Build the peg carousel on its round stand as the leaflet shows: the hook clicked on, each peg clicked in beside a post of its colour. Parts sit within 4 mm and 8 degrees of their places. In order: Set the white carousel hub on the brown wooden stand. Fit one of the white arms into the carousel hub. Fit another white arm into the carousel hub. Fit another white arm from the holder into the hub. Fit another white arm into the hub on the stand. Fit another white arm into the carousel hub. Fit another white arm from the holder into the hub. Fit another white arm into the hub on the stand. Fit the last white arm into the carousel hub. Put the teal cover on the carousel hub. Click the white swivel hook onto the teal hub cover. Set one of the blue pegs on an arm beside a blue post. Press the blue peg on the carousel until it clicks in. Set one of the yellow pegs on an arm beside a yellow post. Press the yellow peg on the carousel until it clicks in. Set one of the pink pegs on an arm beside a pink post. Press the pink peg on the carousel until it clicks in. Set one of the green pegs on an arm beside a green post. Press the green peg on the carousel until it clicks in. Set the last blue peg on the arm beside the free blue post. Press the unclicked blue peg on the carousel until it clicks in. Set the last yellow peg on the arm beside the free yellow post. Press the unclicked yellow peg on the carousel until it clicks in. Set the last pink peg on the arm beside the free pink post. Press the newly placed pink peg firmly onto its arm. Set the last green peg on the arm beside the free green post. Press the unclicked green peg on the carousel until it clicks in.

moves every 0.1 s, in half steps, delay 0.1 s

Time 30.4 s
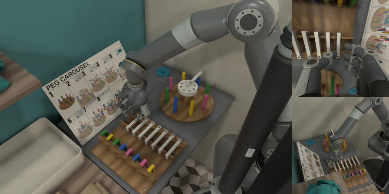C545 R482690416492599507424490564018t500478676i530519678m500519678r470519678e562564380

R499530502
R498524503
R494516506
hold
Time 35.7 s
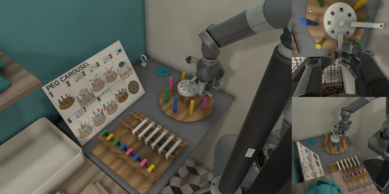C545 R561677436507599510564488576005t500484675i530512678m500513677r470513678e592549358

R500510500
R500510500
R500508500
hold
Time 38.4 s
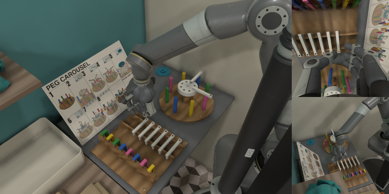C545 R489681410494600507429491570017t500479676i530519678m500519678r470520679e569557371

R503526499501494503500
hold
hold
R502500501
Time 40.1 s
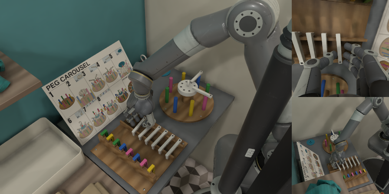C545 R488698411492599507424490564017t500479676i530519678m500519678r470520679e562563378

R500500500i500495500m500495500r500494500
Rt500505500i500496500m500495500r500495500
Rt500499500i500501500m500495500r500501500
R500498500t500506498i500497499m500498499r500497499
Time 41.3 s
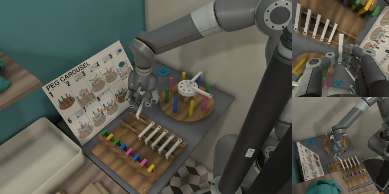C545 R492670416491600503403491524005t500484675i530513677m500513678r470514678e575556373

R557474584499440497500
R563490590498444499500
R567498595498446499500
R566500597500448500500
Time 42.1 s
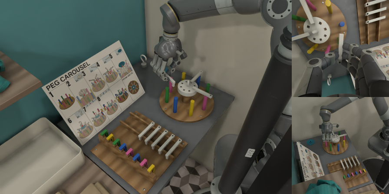C545 R519665456492600494418490443005t500484675i530513677m500513678r470514678e587561390

R540526558501458503500
R516538523502476501500
R502532501
R498514496501498498500
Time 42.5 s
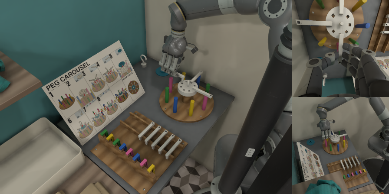C545 R527671465493599491436489424005t500484675i530513677m500513678r470514678e591567400

hold
hold
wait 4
R500502500499500502500
R499506502497500501500
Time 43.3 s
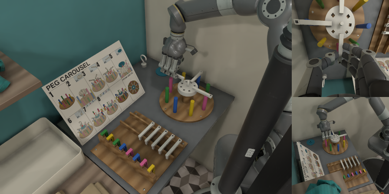C545 R526672465494599492436489424005t500484675i530513677m500513678r470514678e590568400

R499510502497498501500
R499512502
R500510500499500502500
R502510501
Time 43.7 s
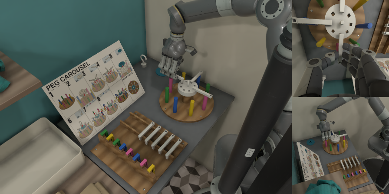C545 R526674466493599490437488424005t500484675i530513677m500513678r470514678e590569402

R502510501
R500510500
R501510498
R501510498
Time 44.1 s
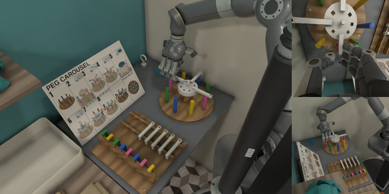C545 R526676466492599490436487424005t500484675i530513677m500513678r470514678e590570403

R500510500
R500510500
R500508500
hold
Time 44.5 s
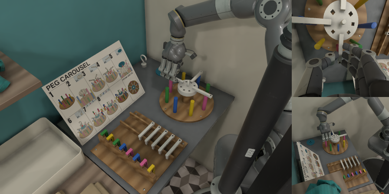C545 R526679466492599490436487424005t500484675i530513677m500513678r470514678e590570404

hold
Rt500522489i500487495m500487494r500486494
Rt500508497i500496498m500495498r500495498
Rt500499500i500501500m500501500r500501500
R500496500t500498500i500502500m500502500r500502500
R500480500498502499500t500497500i500503500m500503500r500503500
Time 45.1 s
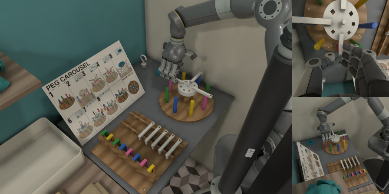C545 R526679466492599490436487424008t500483675i530515678m500514678r470515678e590570404

R499464495501508498500i500503500m500503500r500503500
R486460469502528497500
R471466439502548497500t500499500m500502500r500502500
R460480419502554497500t500499500i500501500r500502500
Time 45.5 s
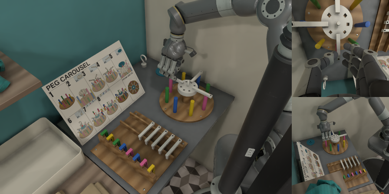C545 R525673463493599491429488431014t500480676i530518678m500518678r470518678e590567399

R456494409500554496500t500498500i500501500m500501500
R454500404499554497500m500501500
R454500404501554498500i500501500
R454498404501556498500
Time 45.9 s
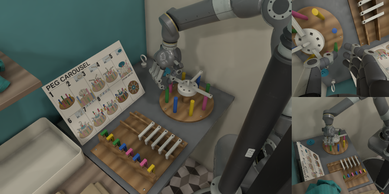C545 R515671444492600495407491465016t500479676i530519678m500519678r470520678e585559386

R454498404501556498500
R455500407502554501500
R455502407502556501500
R457512410501558503500
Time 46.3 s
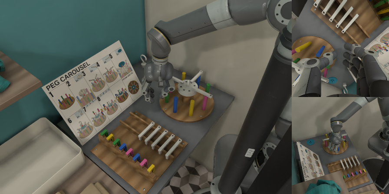C545 R505671423492600500401492507017t500478676i530519678m500519678r470520678e582554373

R460524419501558503500
R472546444501556503500
R487570471501554503500
R496572491500540504500
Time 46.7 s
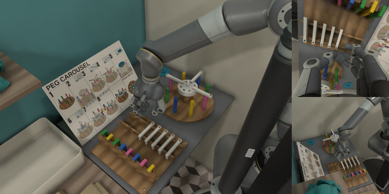C545 R497676406492600505413491548017t500478676i530519678m500519678r470520678e577554367

R499554497501520503500
R501530498499508502500
hold
hold
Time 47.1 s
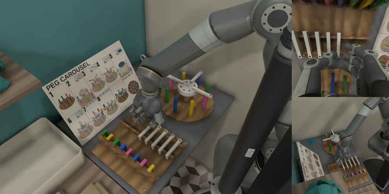C545 R496688404492599507424490564017t500478676i530519678m500519678r470520678e572556371

hold
R502514501
R502530501
R500534500
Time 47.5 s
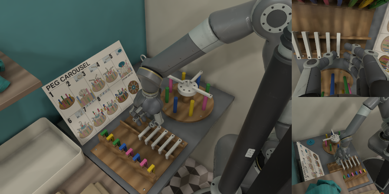C545 R496690404492599507424489564017t500478676i530519678m500519678r470520678e571557372

R497530501
R495522504
R496514507
R498508503
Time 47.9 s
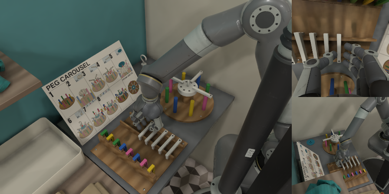C545 R496696405492599506424490564017t500478676i530519678m500519678r470520678e568559375

hold
hold
hold
Rt500504500i500495500m500495500r500494500
R500500500
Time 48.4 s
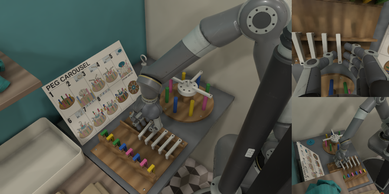C545 R495697405492599506424489564017t500478676i530519678m500519678r470520678e567560375

Rt500504500m500495500r500494500
Rt500504500i500495500m500495500r500494500
Rt500499500i500495500m500495500r500499500
R500498500t500505498i500498499m500497499r500496498
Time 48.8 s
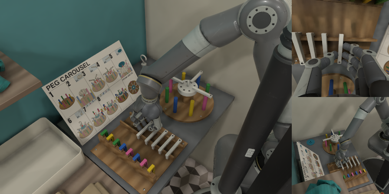C545 R495697405492599506424489564009t500482676i530515678m500514678r470514679e567560375

R501480498t500518492i500493496m500492496r500491495
R500456500500508500500t500530485i500488494m500487493r500485493
R500436500496540500500t500532483i500485493m500485493r500484493
R501428503491576499500i500484493m500484493
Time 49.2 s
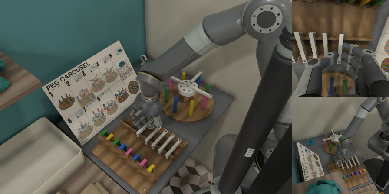C545 R495693405492599507426489566006t500483675i530514677m500513678r470512677e569558373

R504428505489596498500t500530484
R509434508491600499500
R517442515492600498500
R525450521492602498500
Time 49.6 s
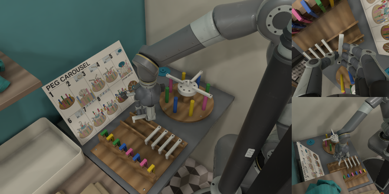C545 R496677406495600504483495598005t500484675i530513677m500513678r470512678e573554366

R531460527492602498500
R538468534493602496500
R546478541494600494500
R551488544497600494500
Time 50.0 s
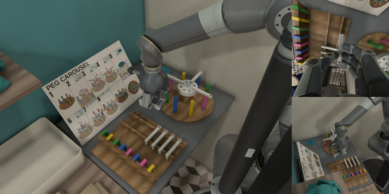C545 R503668412499600500558500582005t500484675i530513677m500513678r470512678e576553363

R558494548498602492500
R562498552498602492500
R563500555501600491500
R562502552502600489500
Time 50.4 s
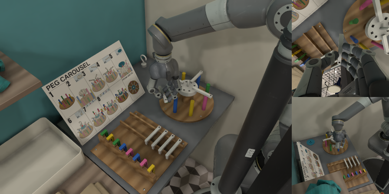C545 R516666422503600497598497518005t500484675i530513677m500513678r470512678e578553364

R554506546502596489500
R544514540502588489500
R526526522502560492500
R508534507502530497500
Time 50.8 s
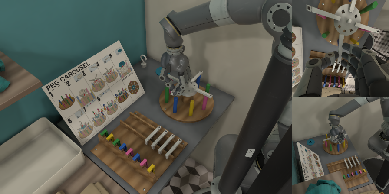C545 R528667433507600493585490447005t500484675i530513677m500513678r470512678e577554368

R501522498501512498500
hold
hold
hold
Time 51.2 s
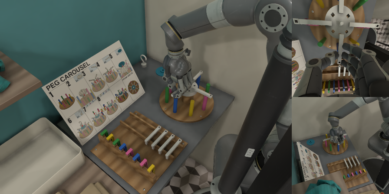C545 R529672434508599493576489436005t500484675i530513677m500513678r470512678e575555369

hold
R500500500
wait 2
R500502500500498500500
R501506498503496499500
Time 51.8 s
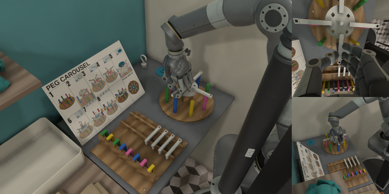C545 R529672434508599493576489436005t500484675i530513677m500513678r470512678e575555369

R501510498503496499500
R500510500
R500510500
R500510500
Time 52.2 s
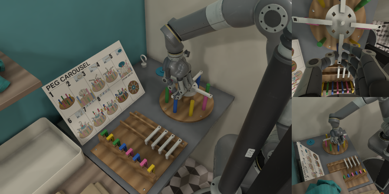C545 R529674433509599494578490438005t500484675i530513677m500513678r470512678e574555369

R500510500
R500512500
R500512500
R500510500
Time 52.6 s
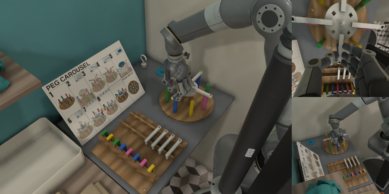C545 R529677433509599494578490438005t500484675i530513677m500513678r470512678e574555370

R501508498
R501510498
R500508500
hold
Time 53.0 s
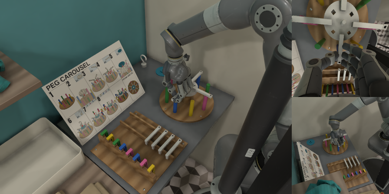C545 R529679433509599494578490438005t500484675i530513677m500513678r470512678e573556371

hold
Rt500523489i500487495m500488495r500488496
R500500500t500508497i500496499m500496499r500496499
Rt500499500i500501500m500501500r500501500
R500496500500498500500t500498500i500502500m500502500r500502500
R500482500500494500500t500497500i500503500m500503500r500503500
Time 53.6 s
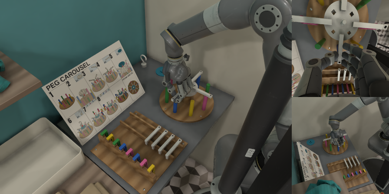C545 R529679433509599494578490438009t500482675i530515678m500514678r470514678e573556371

R499466497500484500500
R490466485498454503500
R480476470496422507500i500502500m500503500r500503500
R470488457497406510500
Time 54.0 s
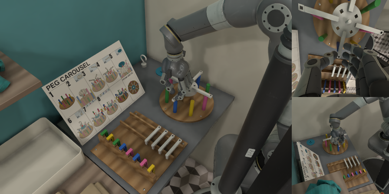C545 R527673431508600496591491460013t500480675i530517678m500517678r470516678e575554369

R464496451498402508500t500499500
R460498446498402508500i500501500r500502500
R460500446500400507500
R462500446500400507500
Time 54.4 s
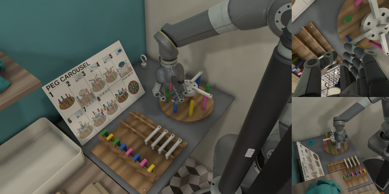C545 R519672420504600499594497533016t500479675i530519678m500519678r470519678e579552364

R462500446501400505500
R461502447501402505500
R461502447502402504500
R465506452504400505500
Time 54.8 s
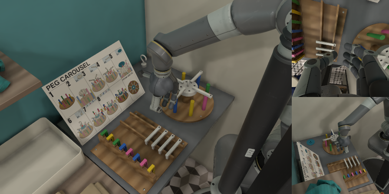C545 R510672409500600502545498589017t500479675i530519678m500519678r470520678e580551360

R470512457505400503500
R476522465506400501500
R483534474506402501500
R490548485508406502500e486504508
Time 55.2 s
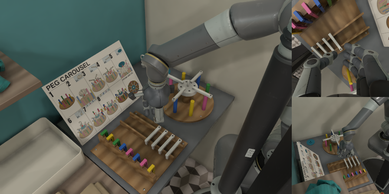C545 R504676400496600505470494595017t500479675i530519678m500519678r470520678e580551359

R498554496509414501500
R501548498506442501500
R502540501502472501500
R502522501502490501500
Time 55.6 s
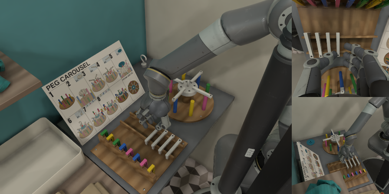C545 R503687399492599507426490566017t500479675i530519678m500519678r470520678e576552363

hold
R501498498500500500500
hold
hold
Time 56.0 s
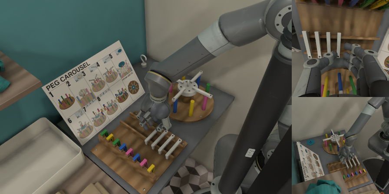C545 R503689399492599507424490564017t500479675i530519678m500519678r470520678e575553364

R500514500
R500528500
R500534500
R497530501
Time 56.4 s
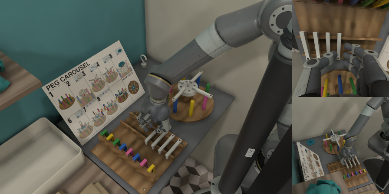C545 R503693399492599507424490564017t500479675i530519678m500519678r470520678e574554366

R496522502
R494516506
hold
R499502502
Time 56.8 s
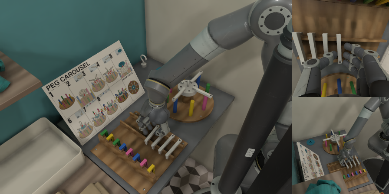C545 R502697399492599507424490564017t500479675i530519678m500519678r470520678e570556369

hold
hold
Rt500504500i500495500m500495500r500494500
hold
Rt500504500i500495500m500495500r500494500
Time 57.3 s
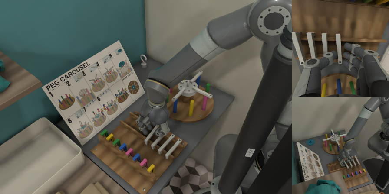C545 R502697399492599507424490564015t500479675i530518678m500518678r470519678e570556369

R500502500t500504501i500495500m500495500r500494500
Rt500499500i500499500m500499500r500499499
R501498498t500511495i500494497m500494497r500494497
R501482498t500523488i500489494m500488494r500488494
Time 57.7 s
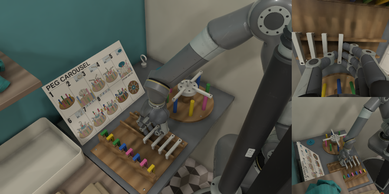C545 R502697400492599507424489564009t500482676i530514679m500514679r470514679e570556369

R500458500500502500500t500532483i500484493m500484493r500483493
R502430501500508500500t500530484
R503412502500516500500
R513402510498522499500
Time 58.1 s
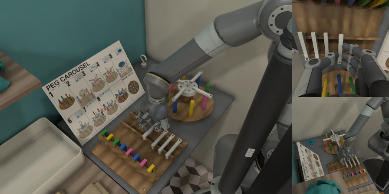C545 R502689400492599507425489566005t500484675i530513677m500513677r470513678e575553365

R526404522498526499500
R546422541499528497500
R564444553499528497500
R576472565498526499500
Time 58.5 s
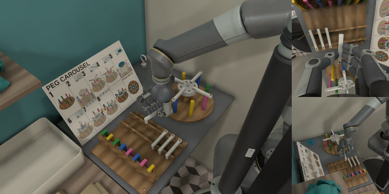C545 R508669404494599508439490579005t500484675i530513677m500513677r470513678e585549355

R582490569500522500500
R584498570501522498500
R582500569501522498500
R582500569501520498500
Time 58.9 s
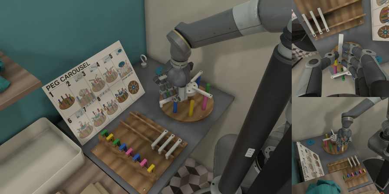C545 R526665419495599509455490589005t500484675i530513677m500513677r470513678e591548352

R582500569501520498500
R582500569500522500500
R582500569500522500500
R582500569501522498500
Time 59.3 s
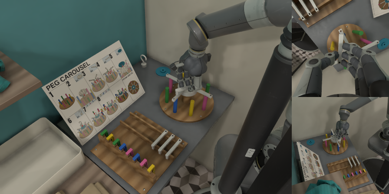C545 R544665434496600509469490595005t500484675i530513677m500513677r470513678e593548355

R581502568501520498500
R573510561503520499500
R561522550503520499500
R534532529503514499500
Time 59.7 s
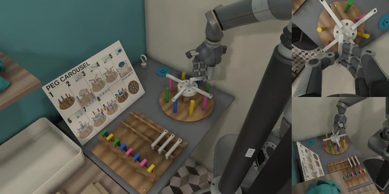C545 R562666449498600510485490598005t500484675i530513677m500513677r470513678e593549361

R510536511
R498524499501502498500
hold
hold
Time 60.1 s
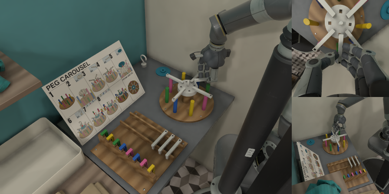C545 R566672453499599510492490599005t500484675i530513677m500513677r470513678e592551366

hold
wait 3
R500502500
R500506500500498500500
R500510500
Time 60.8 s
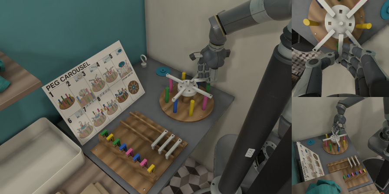C545 R566672453500599511492489599005t500484675i530513677m500513677r470513678e592551366

R500510500
R500510500
R500510500
R500510500
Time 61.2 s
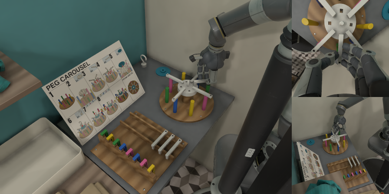C545 R566675453499599511491489599005t500484675i530513677m500513677r470513678e592551367

R500510500
R500510500
R500510500502498501500
R500510500
